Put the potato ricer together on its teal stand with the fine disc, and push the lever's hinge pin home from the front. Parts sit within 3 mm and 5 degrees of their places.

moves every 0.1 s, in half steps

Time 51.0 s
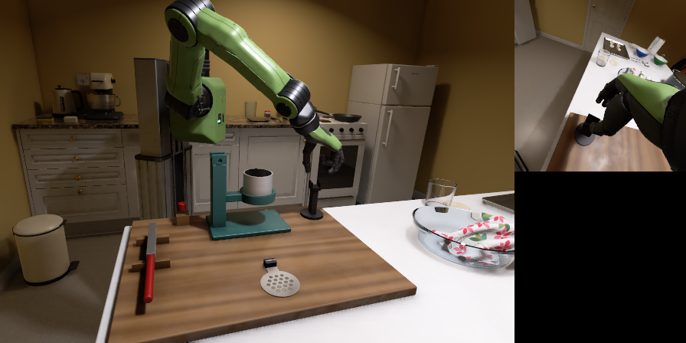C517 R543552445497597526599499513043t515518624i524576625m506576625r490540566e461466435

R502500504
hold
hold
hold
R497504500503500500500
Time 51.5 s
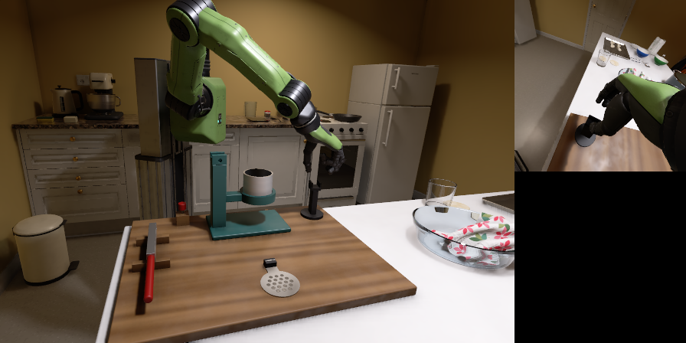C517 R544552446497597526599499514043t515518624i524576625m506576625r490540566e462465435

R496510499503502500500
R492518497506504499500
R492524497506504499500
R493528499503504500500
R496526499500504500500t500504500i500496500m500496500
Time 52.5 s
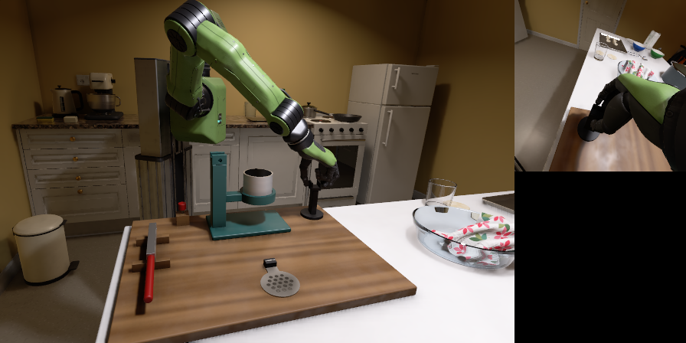C517 R542562446500596527600499507033t515524624i524571625m506571625r490540565e461471431

Rt500503500i500498500m500498500
Rt500498500i500499500m500500501
R500500500i500499500
Rt500502500i500497500m500496500
Ri500496500m500494499
Ri500495500m500494499
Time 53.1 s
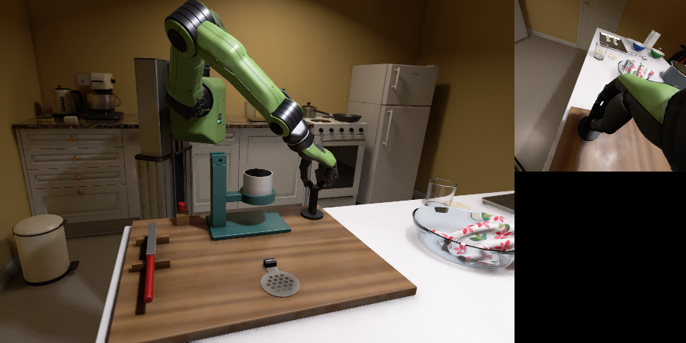C517 R542562446500596527600499507030t515524624i524569625m506569626r490540566e461471431

Rt500503500i500495500m500495500
Rt500498500i500495500m500501500
Rt500502500i500499500m500499500
Rt500508498i499499499m500497498r500500498
Rt501514497i499497498m500494498r500500497
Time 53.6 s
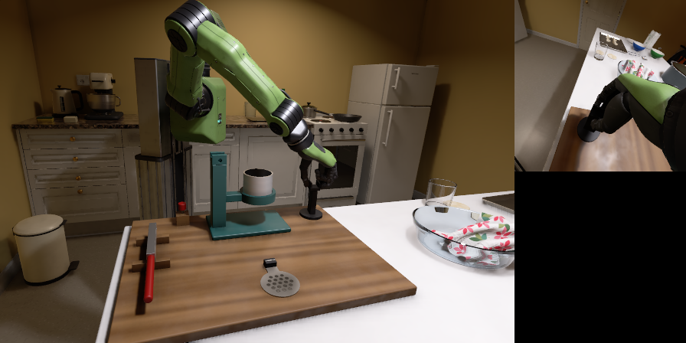C517 R542562446500596527600499507026t515525624i524565625m506565625r490540566e461471431

Ri499495498r500500497
Ri499494499m500494498r500500497
Rr500500497
Rr500500497
Rr500501497
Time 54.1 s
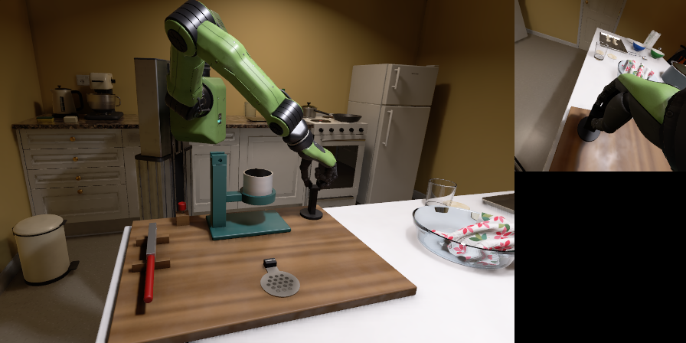C517 R542562446500596527600499507024t515527624i523565625m507565625r490540560e461471431

hold
R502494501r500501497
R502486501e500486500
R500476500e500476500
R500468500i500494498r500501499e501466498
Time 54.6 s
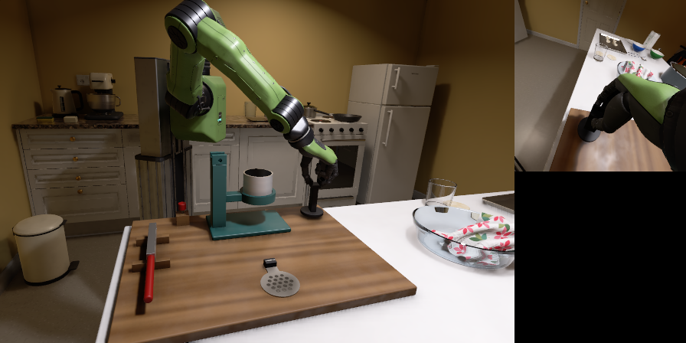C517 R542560446500596527600499507024t515527624i523565625m507565625r490541557e461469431

R499462502e500462500
R499454502e499456502
R500444500e497452500
R500446500e497452500
R497450500e500454500
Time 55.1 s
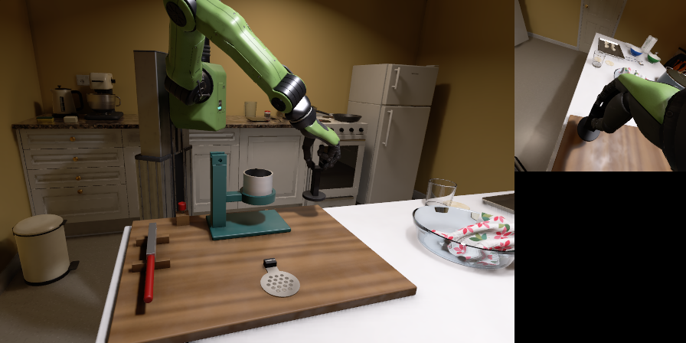C517 R542548446500596527600498507024t515526624i524565625m507565625r490542556e461457431

R497452500e500454500
R497452500e500454500
R499450502e500452500
R499450502e500452500
R497452500e500454500
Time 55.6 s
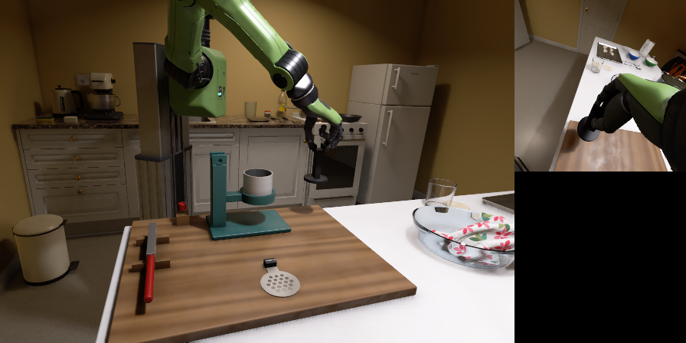C517 R542536446500596527600498507024t515526624i524565625m507565625r490542556e461444431

R498452499e500454500
R498452499e500454500
R499452502e500452500
R499452502e500454500
R499452502e500454500
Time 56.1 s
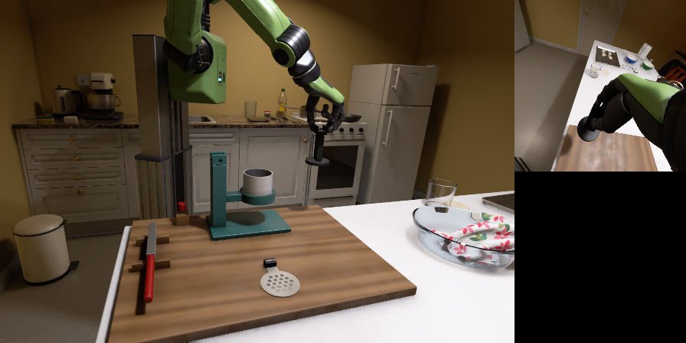C517 R542522446500596527600498507024t515526624i524565625m507565625r490542556e461432431

R498454499e500454500
R497452500e500454500
R497450500e500454500
R499450502e499452502
R499450502e500452500
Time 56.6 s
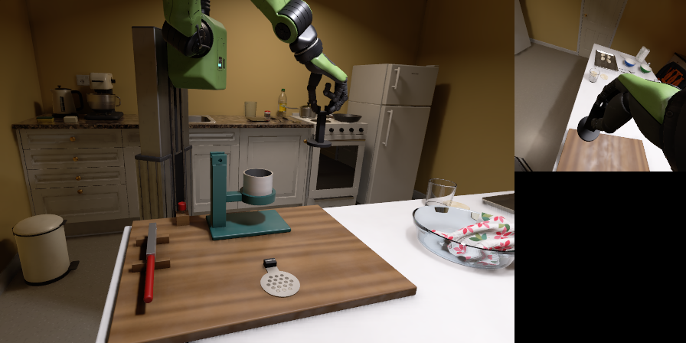C517 R542510446500596527600498507024t515526624i524565625m507565625r490542556e461419431

R499452502e500454500
R498452499e500454500
R498454499e500454500
R498460499e503456500
R499468502e503460500
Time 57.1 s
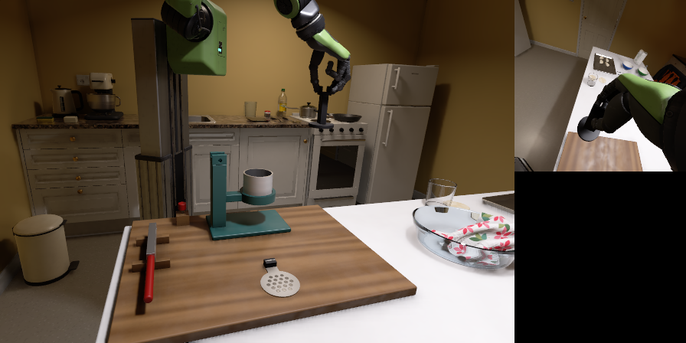C517 R542499446500596527600498507024t515526624i524565625m507565625r490542556e461407431

R499476502t502512497i499495499m499494498r500501500e503472500
R502486501e501482498
Re500492500
hold
hold
